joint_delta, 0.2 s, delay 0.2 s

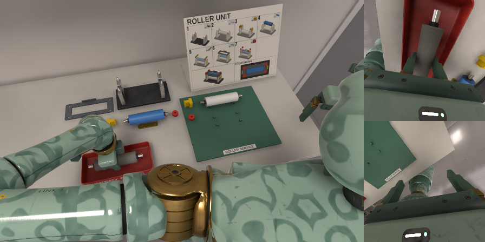R joints 107 49 -87 132 -115 114 -130, 350 -176 1067, 0 0 -100, -9 -100 0, 110. L joints 56 111 -81 132 99 -69 -29, 234 466 907, -1 -1 -100, 95 30 -1, 39. Torso joints 331. Base. Camera -5 225 1584, 52 3 -85, 7 -100 0

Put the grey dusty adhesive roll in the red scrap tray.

L487475473484456533503490
